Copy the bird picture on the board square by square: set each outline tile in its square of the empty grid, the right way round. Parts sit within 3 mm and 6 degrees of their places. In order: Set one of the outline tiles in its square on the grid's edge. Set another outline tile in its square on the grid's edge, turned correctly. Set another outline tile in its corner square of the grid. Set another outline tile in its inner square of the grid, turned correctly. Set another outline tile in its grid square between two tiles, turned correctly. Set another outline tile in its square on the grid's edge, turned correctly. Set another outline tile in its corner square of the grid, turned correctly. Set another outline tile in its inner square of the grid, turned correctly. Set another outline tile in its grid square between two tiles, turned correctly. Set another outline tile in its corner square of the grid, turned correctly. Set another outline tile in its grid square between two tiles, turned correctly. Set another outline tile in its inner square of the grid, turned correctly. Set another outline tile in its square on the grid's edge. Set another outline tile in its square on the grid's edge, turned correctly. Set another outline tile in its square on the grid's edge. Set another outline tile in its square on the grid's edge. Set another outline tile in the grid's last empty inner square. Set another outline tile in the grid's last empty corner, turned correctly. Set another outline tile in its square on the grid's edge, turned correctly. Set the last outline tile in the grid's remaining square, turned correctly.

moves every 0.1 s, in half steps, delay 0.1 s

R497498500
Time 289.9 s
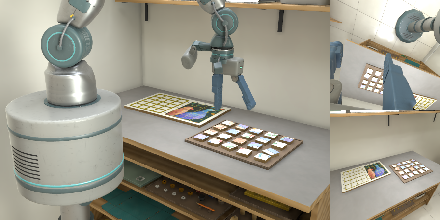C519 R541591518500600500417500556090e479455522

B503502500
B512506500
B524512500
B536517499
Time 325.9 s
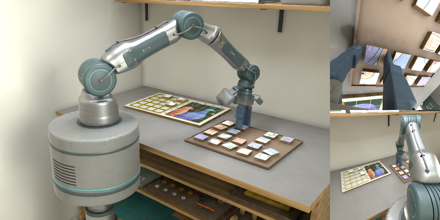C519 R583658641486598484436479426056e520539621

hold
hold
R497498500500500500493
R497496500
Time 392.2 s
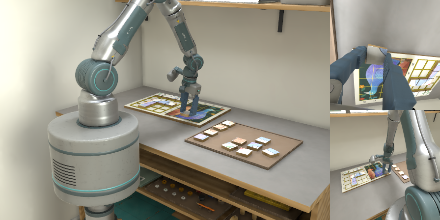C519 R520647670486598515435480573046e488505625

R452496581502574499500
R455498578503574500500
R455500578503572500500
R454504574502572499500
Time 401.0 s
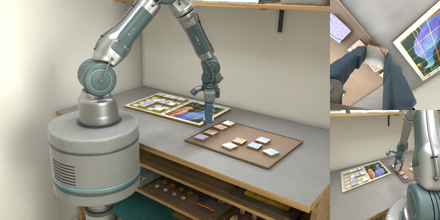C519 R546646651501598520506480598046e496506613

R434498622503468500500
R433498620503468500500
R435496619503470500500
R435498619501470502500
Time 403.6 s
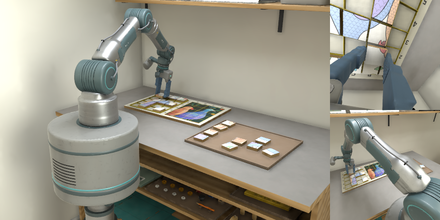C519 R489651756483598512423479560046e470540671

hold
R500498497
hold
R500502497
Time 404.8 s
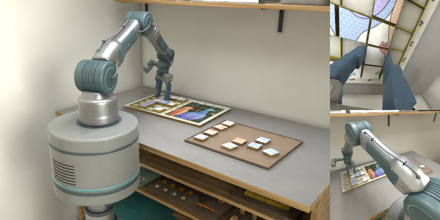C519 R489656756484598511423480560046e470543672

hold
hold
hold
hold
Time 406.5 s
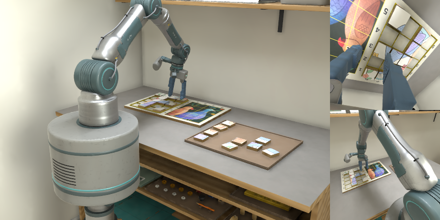C519 R508645723481598509411479542056e480523654

R567498380499476498500
R568498378497476500500
R570498380497478500500
R570498380497478500500
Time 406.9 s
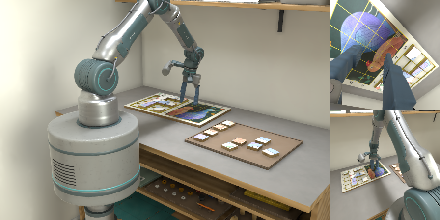C519 R523645697480598506406479526056e489517642

R568498378497478500500
R568498378497478500500
R570498380499476498500
R571498382499476498500
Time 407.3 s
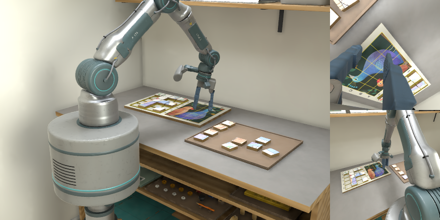C519 R538645672479598502403479510056e497515630

R570498380497478500500
R570498380497478500500
R571498382497478500500
R570498380497476500500
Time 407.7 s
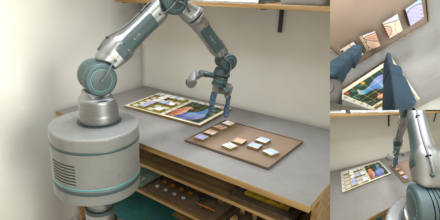C519 R554645647479598499403479493056e505516618

R570498380499476498500
R570498380499478498500
R572500380497478500500
R572504380497478500500
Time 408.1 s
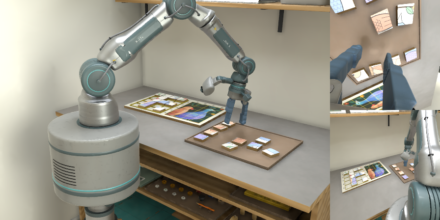C519 R569644622479598496405479477056e513519605

R572510380498478497500
R571518379498476497500
R567522384497478500500
R563524395497480500500
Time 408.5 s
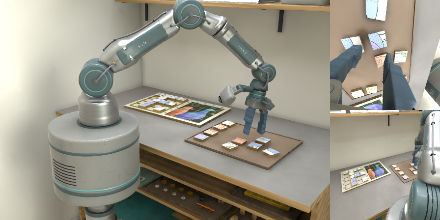C519 R584647597480598493410479461056e521528593

R553520412499484498500
R537514437498488497500
R521508463498492497500
R510502486
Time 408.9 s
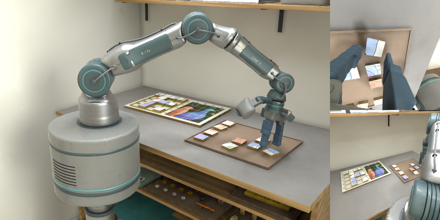C519 R596652578481598490416478450056e527538584

hold
hold
hold
hold
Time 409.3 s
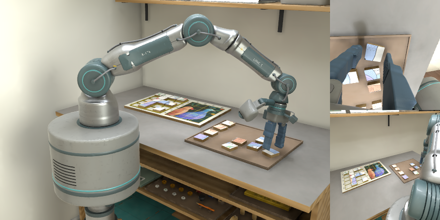C519 R597652576482598489417479449056e528539584

hold
R494498502
hold
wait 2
R496508501
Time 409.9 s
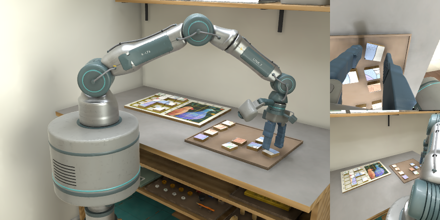C519 R597652576482598489416479449056e527539584

R496518501
R496520501
R498516501
R498510501
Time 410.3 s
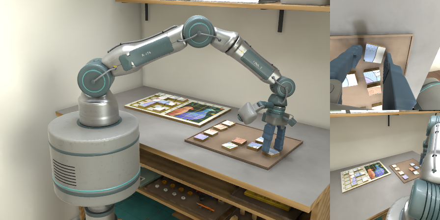C519 R597656577482598489417479449056e528541584

R501506502499500498486
hold
R498498501
hold
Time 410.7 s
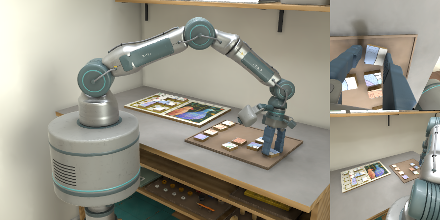C519 R597658577482598489416479449055e529542584

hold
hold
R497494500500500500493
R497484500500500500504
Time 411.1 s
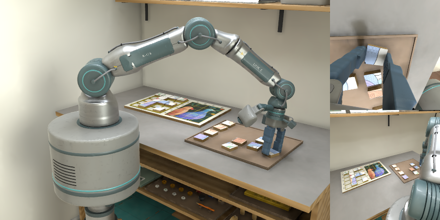C519 R597658577482598489416479449046e529542584

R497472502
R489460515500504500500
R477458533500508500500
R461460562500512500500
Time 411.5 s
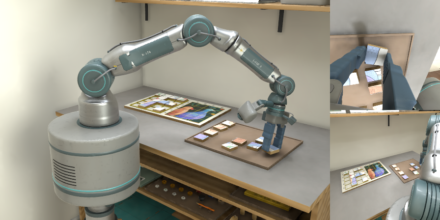C519 R597653578482598489416479450047e527539585

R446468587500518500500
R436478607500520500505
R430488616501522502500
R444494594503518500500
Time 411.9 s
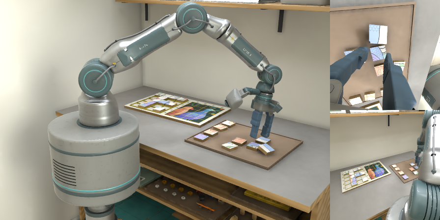C519 R586647595482598490410479461042e521528593

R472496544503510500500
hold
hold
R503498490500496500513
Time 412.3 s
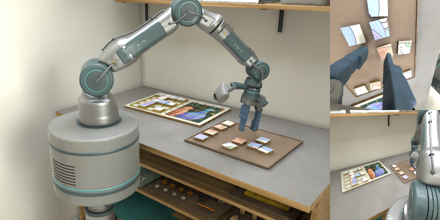C519 R579646607481598493407480469042e518524599

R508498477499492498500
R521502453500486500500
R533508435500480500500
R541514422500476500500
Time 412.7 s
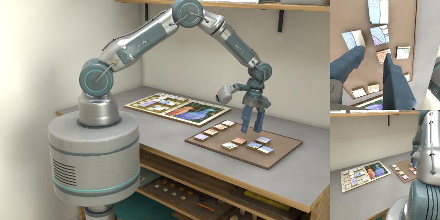C519 R582647602481598492409480463055e519526597

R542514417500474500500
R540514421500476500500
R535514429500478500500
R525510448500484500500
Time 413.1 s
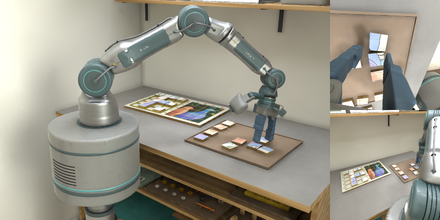C519 R592650586482598489418479447055e524533589

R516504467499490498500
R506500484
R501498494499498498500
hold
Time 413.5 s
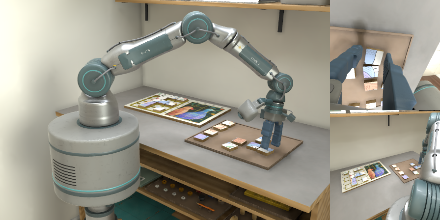C519 R596652578483598488422479440055e527537585

hold
R493496500
R486494498
R479492498
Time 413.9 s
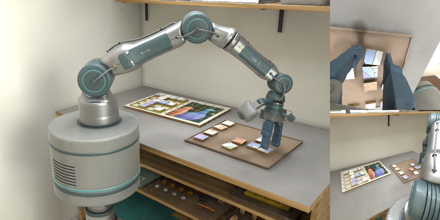C519 R595652578483598487423479440055e526537585

R473492497
R470496496
R472498495500502500500
R478500496
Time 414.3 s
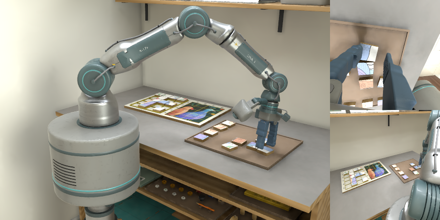C519 R590652577484598487423479440055e524533585

R483502497
hold
hold
hold
R502496503
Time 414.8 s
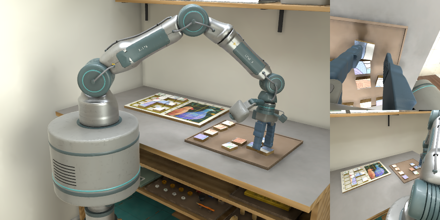C519 R588652576484598487422479441055e523531584

R507494507500498500500
R514494512
R519496516499498498500
R516500516
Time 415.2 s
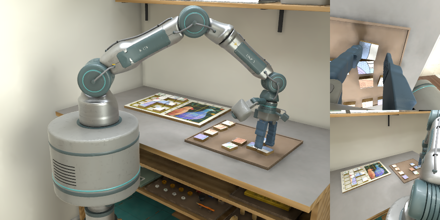C519 R591652578484598487423479440055e524532585

R510502510500498500500
R503500505500498500500
hold
R497496500
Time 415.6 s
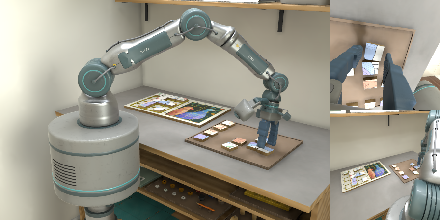C519 R593652580484598486424479439055e525535587

hold
R497498500
R497508500
R497518500
R499520498
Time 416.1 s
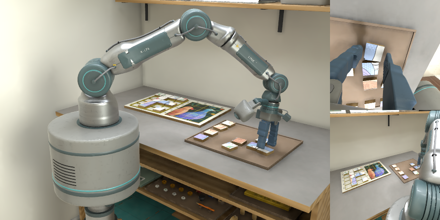C519 R593654580484598486424479439055e526535587

R500516500
R500508500
R500504503500500500487
hold
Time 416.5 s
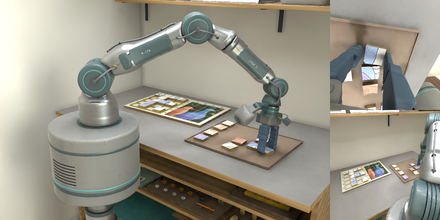C519 R594657580484598486424479439055e527538587

R498500501
hold
R497494500500500500493
R497484500
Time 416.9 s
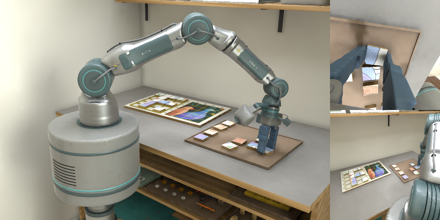C519 R594658581483598486424479439046e527538587

R497472502
R489462515502502499500
R479456532500508500500
R461460559500514500500
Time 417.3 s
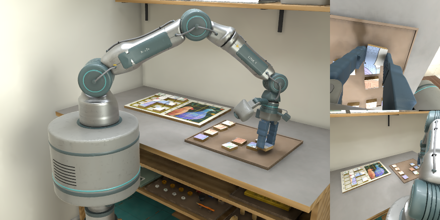C519 R592652583484598487423479440046e525535588

R448468586500518500500
R437478605500524500500
R433486613501526502500
R430494616501526502500
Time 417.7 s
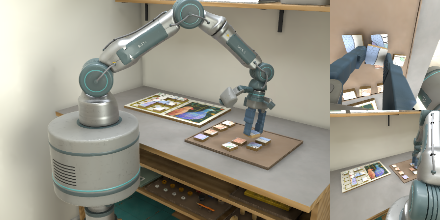C519 R581647602482598489414479453046e519526596

R429496618503528500500
R429496618503528500500
R429498618503526500500
R432498619503526500500
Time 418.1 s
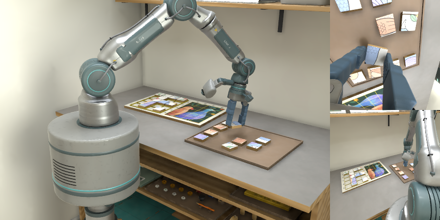C519 R566646627481598492407479471046e512520608

R432498619501528502500
R432498619501528502500
R430498620503528500500
R432496619503526500500
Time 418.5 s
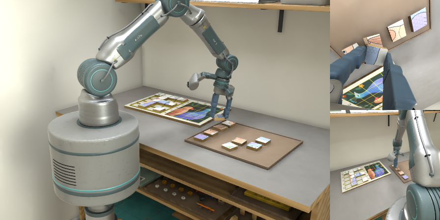C519 R552646652479598496403479490046e506518620

R432496619503526500500
R433498620503528500500
R433498620503528500500
R435498619503526500500
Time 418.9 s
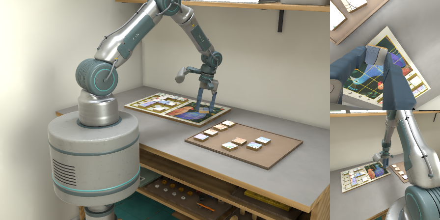C519 R538646677479598500403479510046e498518632

R435498619502526499500
R433498620502528499500
R433498620503528500500
R435500619503528500500
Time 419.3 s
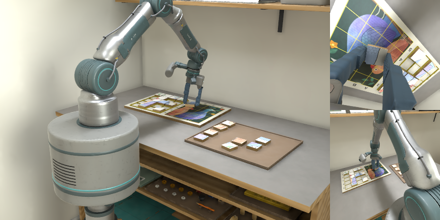C519 R524646703480598504407480529046e490520644

R437504618503526500500
R437508618503526500500
R437512618503526500500
R441512610503526500500
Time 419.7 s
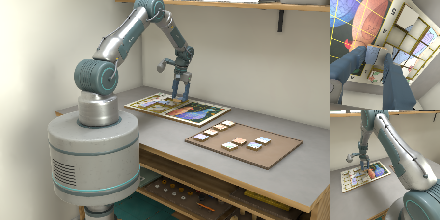C519 R510648728481598508414480547046e482527656

R449512597503522500500
R464510570504516499500
R478506545502510499500
R491500521502506499500
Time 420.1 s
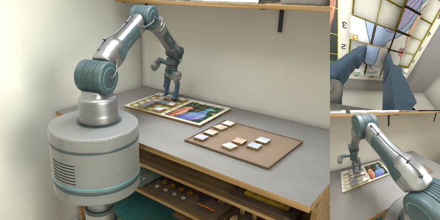C519 R500651746483598511422480559046e476536666

hold
hold
R500498497
hold
